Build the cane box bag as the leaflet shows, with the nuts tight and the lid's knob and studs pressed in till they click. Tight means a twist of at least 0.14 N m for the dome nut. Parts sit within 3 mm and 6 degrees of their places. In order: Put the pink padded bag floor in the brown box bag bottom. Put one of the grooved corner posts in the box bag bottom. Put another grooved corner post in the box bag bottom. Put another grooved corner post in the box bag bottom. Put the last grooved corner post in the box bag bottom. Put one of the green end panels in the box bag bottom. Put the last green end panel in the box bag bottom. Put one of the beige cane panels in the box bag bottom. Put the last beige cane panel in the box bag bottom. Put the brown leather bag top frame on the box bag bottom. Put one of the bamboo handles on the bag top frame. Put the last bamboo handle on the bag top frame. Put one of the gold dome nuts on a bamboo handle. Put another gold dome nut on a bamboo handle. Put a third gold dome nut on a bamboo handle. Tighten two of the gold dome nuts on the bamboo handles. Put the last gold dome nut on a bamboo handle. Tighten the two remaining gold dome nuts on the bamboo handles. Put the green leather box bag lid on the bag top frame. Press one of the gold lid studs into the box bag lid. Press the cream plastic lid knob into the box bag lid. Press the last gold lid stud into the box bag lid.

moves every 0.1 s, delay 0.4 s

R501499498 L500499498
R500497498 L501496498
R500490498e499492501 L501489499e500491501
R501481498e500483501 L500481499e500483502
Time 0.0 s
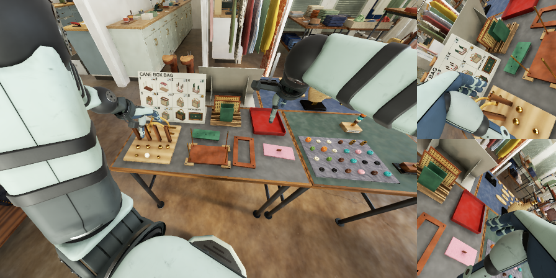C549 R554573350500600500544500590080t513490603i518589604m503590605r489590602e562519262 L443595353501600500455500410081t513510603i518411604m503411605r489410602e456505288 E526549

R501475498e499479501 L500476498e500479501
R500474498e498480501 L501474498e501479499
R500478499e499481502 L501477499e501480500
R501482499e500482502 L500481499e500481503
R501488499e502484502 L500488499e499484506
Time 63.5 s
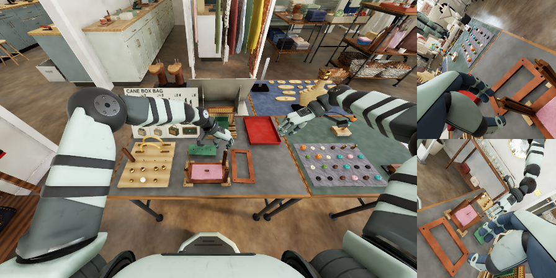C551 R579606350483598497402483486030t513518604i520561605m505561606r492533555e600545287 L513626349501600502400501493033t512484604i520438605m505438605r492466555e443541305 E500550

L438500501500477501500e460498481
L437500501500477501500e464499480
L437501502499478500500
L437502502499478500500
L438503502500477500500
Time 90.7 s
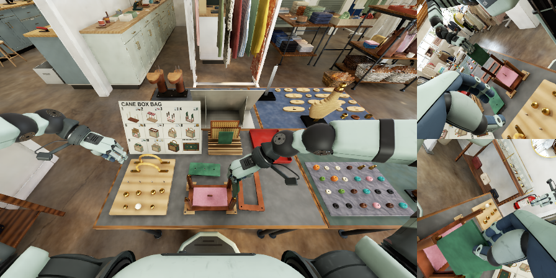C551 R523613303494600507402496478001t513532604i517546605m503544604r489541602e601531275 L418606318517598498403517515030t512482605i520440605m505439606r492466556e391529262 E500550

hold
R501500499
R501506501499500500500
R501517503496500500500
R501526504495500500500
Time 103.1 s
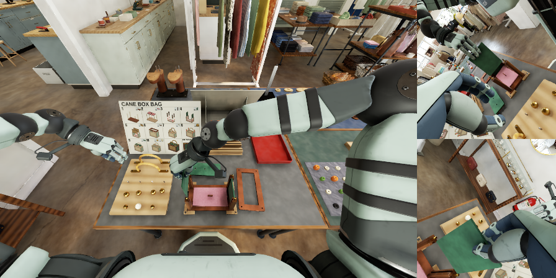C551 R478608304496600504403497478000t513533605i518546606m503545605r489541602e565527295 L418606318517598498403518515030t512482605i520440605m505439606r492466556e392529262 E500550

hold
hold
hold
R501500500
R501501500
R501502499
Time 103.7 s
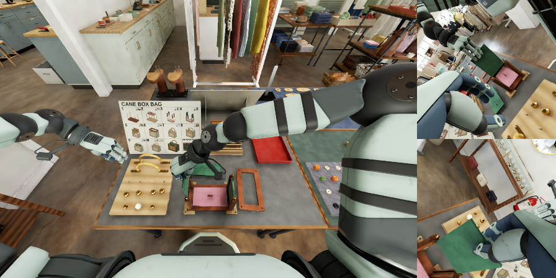C551 R478610304496600504403497478000t513533605i518546606m503545605r489541602e565529297 L418606318517598498403518515030t512482605i520440605m505439606r492466556e392529262 E500550

R501502499
R501502499
R501502498
R501502498
R501502497
R501502497
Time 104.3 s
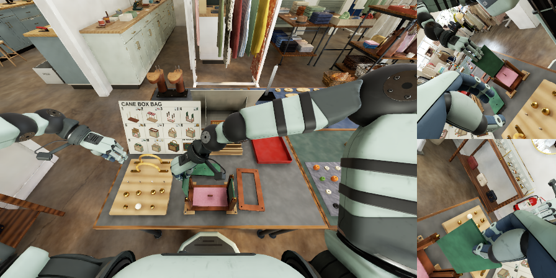C551 R478610305496600504403497478000t513533605i518546606m503545605r489541602e564529297 L418606318517598498403518515030t512482605i520440605m505439606r492466556e392529262 E500550

R501502498
R501502499
R501502500
R501502501499500500500
R501502502498499500500
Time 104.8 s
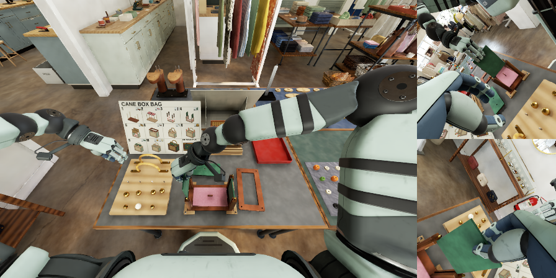C551 R478612304496600504403497478000t513533605i518546606m503545605r489541602e564530298 L418606318517598498403518515030t512482605i520440605m505439606r492466556e392529262 E500550

R501501502
R501500500499500500500
hold
hold
R501512501498501501500
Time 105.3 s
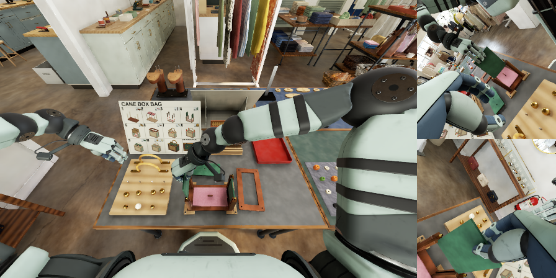C551 R478613305496600502403497477000t513533605i518546606m503545605r489541602e564531299 L418606318517598498403518515030t512482605i520440605m505439606r492466556e392529262 E500550

R501524503496501501500
R501529502t499514495
R501530501499500500500
R501528499
R501523498
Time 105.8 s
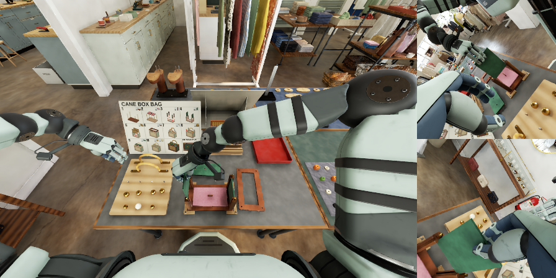C551 R478616305496600500402496478000t513533605i518546606m503545605r489541602e563533301 L418606318517598498403518515030t512482605i520440605m505439606r492466556e392529262 E500550

R501513498
hold
hold
hold
R501508500500501500500
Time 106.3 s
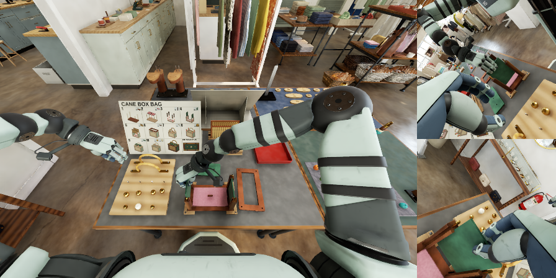C551 R478631306496600497402495478000t513533605i518546606m503545605r489541602e560543306 L418606318517598498403518515030t512482605i520440605m505439606r492466556e392529262 E500550

R502517500500501499500
R502520499
R501518499
R501511499
hold
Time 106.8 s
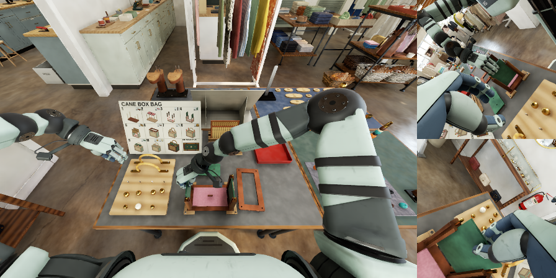C551 R478634306496600497402495479000t513533605i518546606m503545605r489541602e559544307 L418606318517598498403517515030t512482605i520440605m505439606r492466556e392529262 E500550

hold
Rt499510497i500493498m500500499
Rt500504499i500498499m500500499r500499500
Rt500499500i500501500m500501500r500501500
hold
Rt500499500i500501500m500501501r500501500
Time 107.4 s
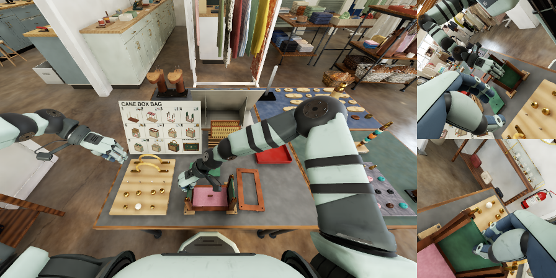C551 R478641306497600497402496479000t513533605i518546606m503545605r489541602e557549309 L418606318517598498403518515030t512482605i520440605m505439606r492466556e392529262 E500550

Ri500501500m500502501r500501500
Rt500497499i500503499m500504500r500503500
Rt499494499i500506499m500507500r500508500
Rt500492499i500508499m500509500r500512500
Ri500506500r501509500
Rr501508500
Rt500499500m500501500
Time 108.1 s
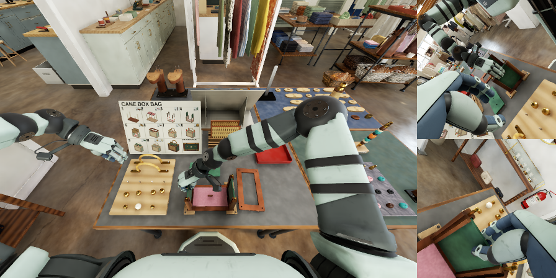C551 R478641306497600497402496479006t513530605i518549606m503548605r489543603e557549309 L418606318517598498403518515030t512482605i520440605m505439606r492466556e392529262 E500550

hold
hold
hold
hold
R501481499t500498500i500502500m500502500r500502500e506491496
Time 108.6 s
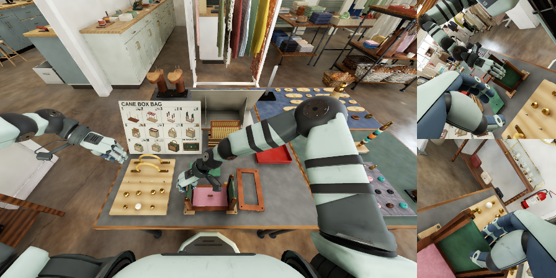C551 R478641306497600497402496479020t513523604i518556606m503556605r490556603e557549309 L418606318517598498403518515030t512482605i520440605m505439606r492466556e392529262 E500550

R502463501500501500500
R509460512500508500500
R516466526500515500500
R523479540500522500500
R527494550500527500500
R529501554501529500500
R530503555501530500500e516509500
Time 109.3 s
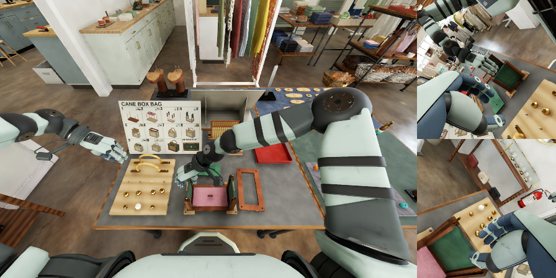C551 R479629309496600497401496484024t513521604i518558606m503558605r490558603e562541305 L418606318517598498403518515030t512482605i520440605m505439606r492466556e392529262 E500550

R530504554501530500500
R530505553501529500500
R529505553501529499500
R530505553501530499500
R529505553501529500500
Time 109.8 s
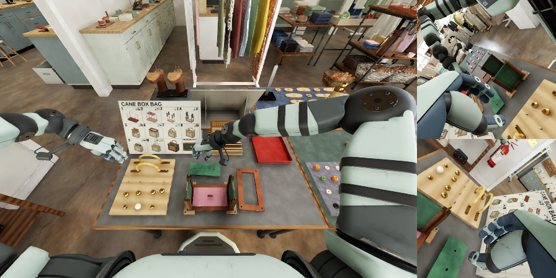C551 R493625336495600500406496534024t513521604i518558606m503558605r490558603e573541302 L418606318517598497403518515030t512482605i520440605m505439606r492466556e391529262 E500550

R529505554501529500500
R529505553501529499500e482518512
R528504552501529499500
R524503543501524499500
R517502532501518499500
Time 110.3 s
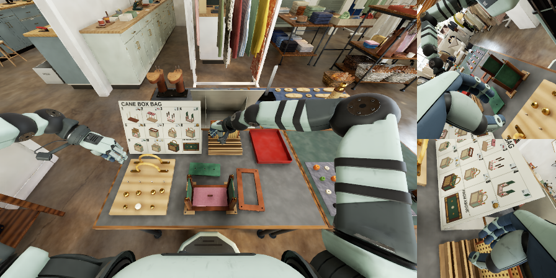C551 R509628366496600502439496579024t513521604i518558606m503558605r490558603e572545304 L418606318517598498403518515030t512482605i520440605m505439606r492466556e391529262 E500550

R509501516501510500500
hold
R502499499
hold
hold
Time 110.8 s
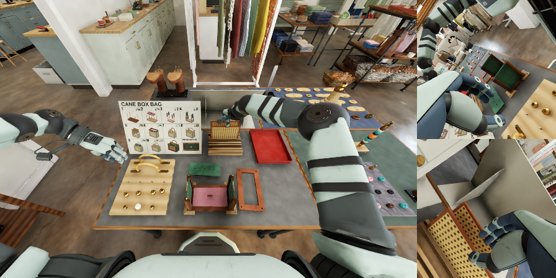C551 R523630391499600504482496598024t513521604i518558606m503558605r490558603e561554310 L418606318517598498403517515030t512482605i520440605m505439606r492466556e391529261 E500550

hold
hold
R501515501t500501500i500499500m500499500r500497499
R502529503t500505499i500496499
R502529502t500502500i500498500m500498500
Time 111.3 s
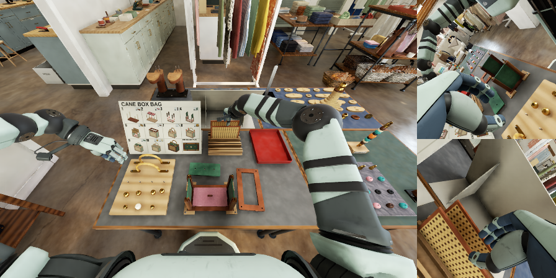C551 R524630393499600504484496599024t513521604i518558606m503558605r490558603e560555310 L418606318517598498403517515030t512482605i520440605m505439606r492466556e391529262 E500550

R501521500t500502500m500499500
R500511498t500505499i500497499m500498499
Rt500499500i500499500m500499500
Rt500503499i500497499m500498499
Rt500498501i500501501m500500501
